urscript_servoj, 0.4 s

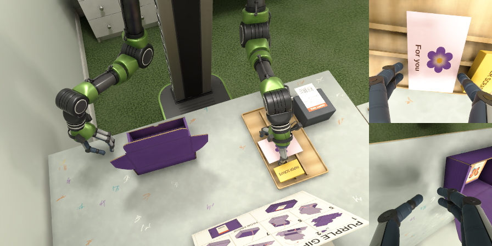R joints 47 3 110 1 -89 -125, 428 -481 71, 38 39 -84, 0 91 42, 28, tips 0 -24 145, 12 21 146, -12 22 147. L joints -13 14 89 -11 -65 -164, 608 118 24, -1 0 -100, 100 4 -1, 108, tips 0 63 145, 12 -62 147, -12 -62 146. Torso joints 602. Base. Camera 902 -245 974, -47 7 -88, 30 95 -8
servoj([0.8225, 0.0468, 1.9248, 0.0170, -1.5569, -2.1750]) # right
rq_move(198) # right
set_thumb([0.000, -0.024, 0.145]) # right
set_index([0.012, 0.021, 0.146]) # right
set_middle([-0.012, 0.022, 0.147]) # right
servoj([-0.2269, 0.2461, 1.5508, -0.1873, -1.1348, -2.8554]) # left
rq_move(36) # left
set_thumb([0.000, 0.063, 0.145]) # left
set_index([0.012, -0.062, 0.147]) # left
set_middle([-0.012, -0.062, 0.146]) # left
set_torso([0.602])
set_base([0.000, 0.000, 0.0000])

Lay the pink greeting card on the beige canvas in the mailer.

set_thumb([0.000, -0.023, 0.145]) # right
set_index([0.012, 0.022, 0.146]) # right
servoj([-0.2272, 0.2448, 1.5506, -0.1878, -1.1324, -2.8548]) # left
rq_move(83) # left
set_thumb([0.000, 0.050, 0.145]) # left
set_index([0.012, -0.050, 0.147]) # left
set_middle([-0.012, -0.050, 0.146]) # left
set_base([0.000, 0.000, 0.0001])
